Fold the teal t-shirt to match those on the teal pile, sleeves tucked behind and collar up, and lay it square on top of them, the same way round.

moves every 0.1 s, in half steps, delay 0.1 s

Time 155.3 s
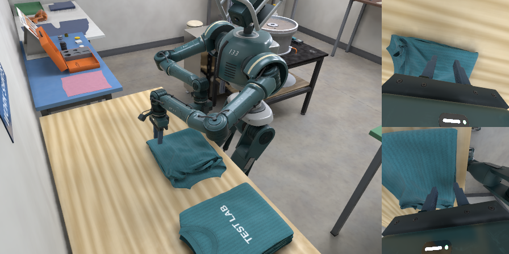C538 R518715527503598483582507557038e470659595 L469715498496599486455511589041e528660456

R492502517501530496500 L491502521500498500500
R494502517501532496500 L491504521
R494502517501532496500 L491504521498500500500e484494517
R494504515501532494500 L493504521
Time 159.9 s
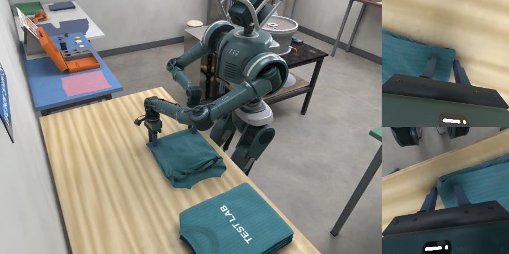C538 R509738547498598479543482412042e484684628 L460739519499598479452518586040e517670484

hold
hold
R500508498499500498496 L503506497498500500496
R501508496497500497491 L503506495497500497490e496494501
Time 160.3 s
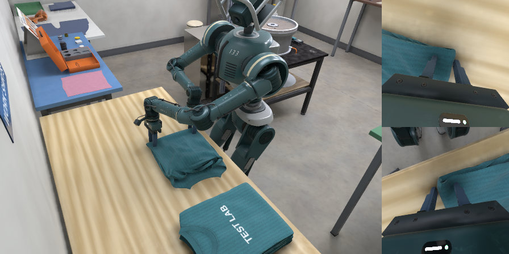C538 R509738547498598479543482412041e484684628 L460739519500598479452518586040e517670484

R504508493495500497500 L504504493495500497500
R504506493495500497493 L504504493495500497495
R504506491491500496500 L504504493493500496500
R502506492491500496495 L502504492493500496494
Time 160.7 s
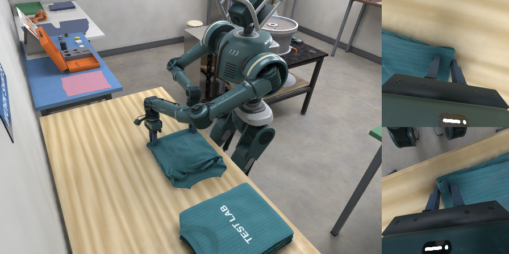C538 R510738546500597476543478412027e484684630 L461739518501597475453522585027e516669485

R504506491491500496500 L504504491491500494500
R504506493491500496493e501496513 L502504492491500494494
R504506491491500496500 L502504492493500496500
R503506495495500497494 L502504492496500499495
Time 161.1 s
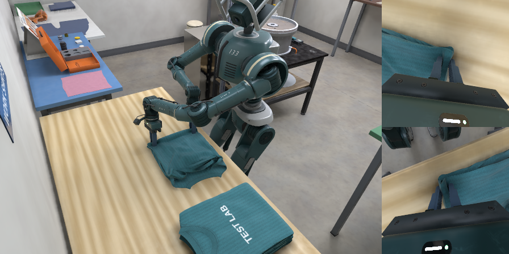C538 R510738545503595469542471414018e484684632 L461739517505595469454529584017e515668487

R504506493 L502504492
R503506495500500498493 L502504492498500500493
R503506495500500498493 L502504492500500500493
R502508499502500500495 L503504495
